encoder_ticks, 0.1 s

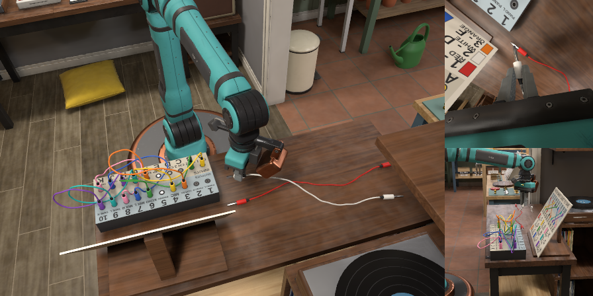R joints -29 -4 104 -3 82 -40, 543 253 953, -3 -7 -100, -94 35 0, 12. Camera 1148 280 1726, -67 -7 -74, -5 100 -6
1719,2007,3236,2015,2986,1595,12

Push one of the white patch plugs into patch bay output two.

1770,1935,3295,2092,2900,1654,0
